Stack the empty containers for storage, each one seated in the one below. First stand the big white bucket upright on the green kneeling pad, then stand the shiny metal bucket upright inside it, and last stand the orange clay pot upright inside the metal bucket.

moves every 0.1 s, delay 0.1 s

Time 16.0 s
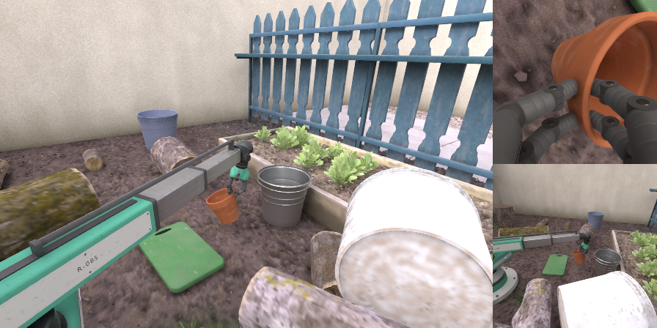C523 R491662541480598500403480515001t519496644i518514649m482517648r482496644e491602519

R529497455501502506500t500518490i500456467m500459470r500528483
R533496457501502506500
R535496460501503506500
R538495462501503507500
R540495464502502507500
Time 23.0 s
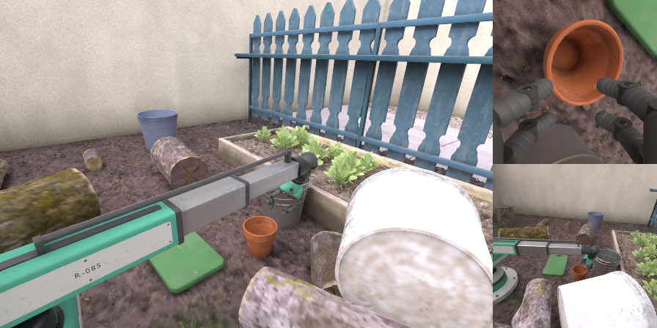C523 R535650497460591510412458522040t519473646i518528646m482528646r482472646e542594474

R500474500e500479500
R500473500e501479500
R500473500e501479500
R500473500e501479500
R500474500e500479500
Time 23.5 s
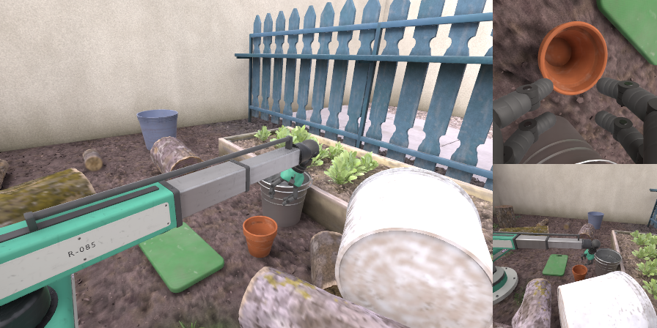C523 R535637497460591510412459522040t519473646i518528646m482528646r482472646e541582474

R500474500e500479500
R500473500e501479500
R500473500e501479500
R500473500e501479500
R500474500e500479500
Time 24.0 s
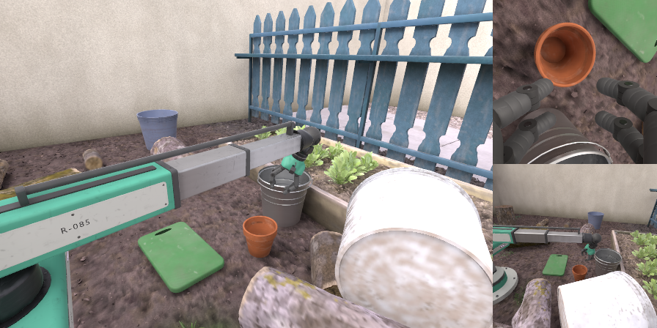C523 R535625497460591510412459522040t519473646i518528646m482528646r482472646e542569474

R500474500e500479500
R500474500e500479500
R500474500e500479500
R500473500e501479500
R500473500e501479500
